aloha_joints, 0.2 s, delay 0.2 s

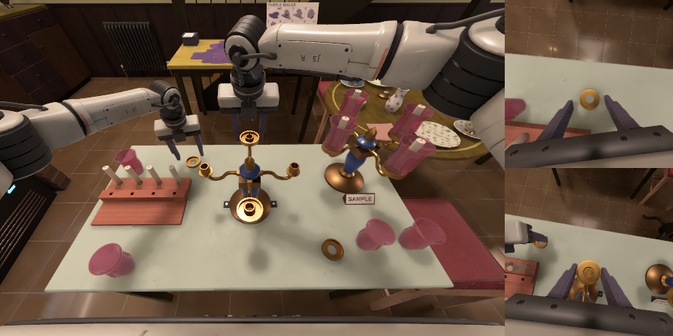R joints 101 6 -99 73 -91 80 66, 564 9 203, 26 0 -97, 2 -100 1, 57. L joints 83 26 -99 55 -95 71 46, 635 239 53, 14 4 -99, 26 -97 0, 76. Torso joints 347. Base. Head 0 50. Camera 147 0 552, 64 0 -77, 0 -100 0
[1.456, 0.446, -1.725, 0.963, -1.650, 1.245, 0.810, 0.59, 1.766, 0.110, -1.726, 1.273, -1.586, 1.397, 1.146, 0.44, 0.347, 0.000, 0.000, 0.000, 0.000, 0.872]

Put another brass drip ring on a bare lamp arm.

[1.456, 0.446, -1.725, 0.963, -1.650, 1.245, 0.810, 0.59, 1.752, 0.112, -1.734, 1.279, -1.597, 1.382, 1.144, 0.55, 0.347, 0.000, 0.000, 0.000, 0.000, 0.872]
